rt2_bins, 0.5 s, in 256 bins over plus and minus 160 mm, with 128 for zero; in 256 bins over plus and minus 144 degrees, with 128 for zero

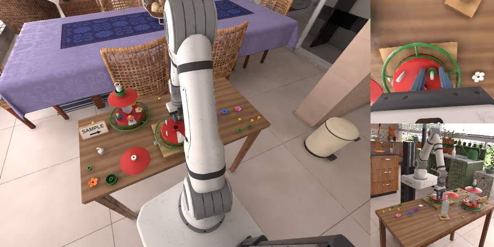R 482 -144 76, 0 0 -100, -11 -99 0, 32. Base. Head -31 52. Camera -12 111 740, 53 -32 -79, -51 -86 0

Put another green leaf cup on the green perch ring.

0 126 125 156 128 128 128 181 128 128 128 128 128
